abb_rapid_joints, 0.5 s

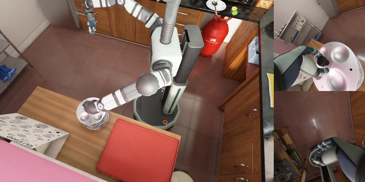R joints 121 24 16 49 38 -78 44, 585 -309 172, -3 83 -55, -8 -55 -83, 20, tips 12 24 104, 20 56 106, 5 56 105, -8 34 55. L joints 160 36 -14 104 -8 -29 -61, 495 349 177, -1 -1 -100, -82 57 0, 41, tips 12 -13 104, 20 -66 106, 6 -67 105, -9 -34 52. Torso joints 675. Base. Camera 224 724 1049, 0 -49 -87, -100 0 0
T_ROB_R: MoveAbsJ [121.1,24.3,15.6,49.5,37.5,-77.8,44.4], vmax, fine, tool0;
T_ROB_R: g_MoveTo 19.7;
T_ROB_R: Set_thumb [12.4,23.5,104.1];
T_ROB_R: Set_index [20.2,56.0,105.6];
T_ROB_R: Set_middle [5.2,55.7,105.5];
T_ROB_R: Set_ring [-8.2,33.7,55.4];
T_ROB_L: MoveAbsJ [160.0,35.8,-14.2,104.0,-8.2,-28.9,-61.4], vmax, fine, tool0;
T_ROB_L: g_MoveTo 40.8;
T_ROB_L: Set_thumb [12.1,-13.0,104.1];
T_ROB_L: Set_index [19.9,-65.9,105.6];
T_ROB_L: Set_middle [5.6,-66.8,104.8];
T_ROB_L: Set_ring [-8.9,-34.3,52.4];
Set_torso [675.0];
Set_base [0.0,0.0,0.0];

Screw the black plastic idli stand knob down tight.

T_ROB_R: MoveAbsJ [121.0,24.3,15.6,49.2,37.4,-77.8,44.4], vmax, fine, tool0;
T_ROB_R: g_MoveTo 20.0;
T_ROB_R: Set_thumb [12.4,23.3,104.2];
T_ROB_R: Set_ring [-8.2,33.7,55.0];
T_ROB_L: MoveAbsJ [158.5,15.7,-3.2,117.8,25.0,-2.0,10.6], vmax, fine, tool0;
T_ROB_L: g_MoveTo 39.4;
T_ROB_L: Set_thumb [12.6,-13.0,104.1];
T_ROB_L: Set_index [19.9,-64.4,104.7];
T_ROB_L: Set_middle [5.7,-66.0,104.8];
T_ROB_L: Set_ring [-8.0,-33.8,55.1];
Set_base [-0.1,0.1,0.0];
